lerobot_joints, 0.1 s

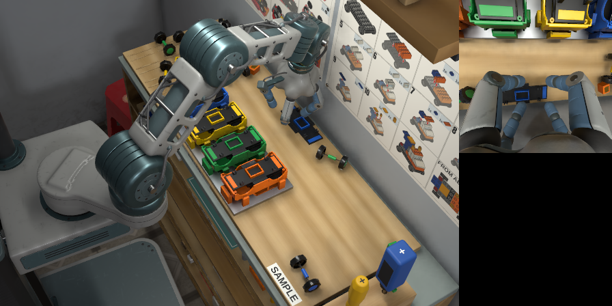R joints 48 -62 39 79 -16 60 -22, 610 44 72, -2 14 -99, 65 75 9, 61, tips 0 -40 157, 40 0 157, 0 40 157, -39 0 157. Torso joints 543. Base. Camera 51 -813 1135, 26 57 -78, 91 -42 0
{"j1.pos": 48.0, "j2.pos": -62.1, "j3.pos": 39.5, "j4.pos": 78.8, "j5.pos": -15.7, "j6.pos": 59.8, "j7.pos": -21.5, "grip.pos": 38, "thumb_x.pos": 0.0, "thumb_y.pos": -39.7, "thumb_z.pos": 157.3, "index_x.pos": 39.6, "index_y.pos": 0.0, "index_z.pos": 157.5, "middle_x.pos": 0.0, "middle_y.pos": 39.8, "middle_z.pos": 157.2, "ring_x.pos": -39.5, "ring_y.pos": 0.0, "ring_z.pos": 157.2, "t1.pos": 542.9, "forward.pos": 0.0, "left.pos": 0.0, "turn_left.pos": 0.0}

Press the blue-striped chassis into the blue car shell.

{"j1.pos": 48.3, "j2.pos": -62.4, "j3.pos": 39.6, "j4.pos": 79.2, "j5.pos": -15.3, "j6.pos": 59.0, "j7.pos": -21.9, "grip.pos": 38, "thumb_x.pos": 0.0, "thumb_y.pos": -39.8, "thumb_z.pos": 157.2, "index_x.pos": 39.9, "index_y.pos": 0.0, "index_z.pos": 157.4, "middle_x.pos": 0.0, "middle_y.pos": 39.4, "middle_z.pos": 157.3, "ring_x.pos": -39.6, "ring_y.pos": 0.0, "ring_z.pos": 157.2, "t1.pos": 543.0, "forward.pos": 0.1, "left.pos": 0.0, "turn_left.pos": 0.0}
